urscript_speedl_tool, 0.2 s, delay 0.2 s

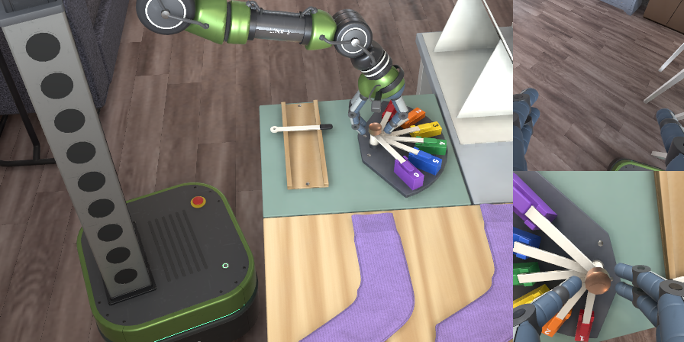R 183 934 1035, -5 100 1, -98 -5 17, 36, tips 0 -28 146, 12 26 147, -12 26 146. L -242 789 1700, 60 71 36, 51 0 -86, 126, tips 0 75 145, 12 -74 147, -12 -74 147. Base. Camera 1780, -5 71 70, 100 7 0

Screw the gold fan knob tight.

speedl(in_tool([0.000, 0.000, 0.000, 0.00, 0.00, 0.00]), a=5) # right
rq_move(182) # right
set_thumb([0.000, 0.000, 0.000]) # right
set_index([0.000, 0.000, 0.000]) # right
set_middle([0.000, 0.000, 0.000]) # right
speedl(in_tool([0.000, 0.000, 0.000, 0.00, 0.00, 0.00]), a=5) # left
rq_move(0) # left
set_thumb([0.000, 0.000, 0.000]) # left
set_index([0.000, 0.000, 0.000]) # left
set_middle([0.000, 0.000, 0.000]) # left
set_base([0.000, 0.000, 0.00])
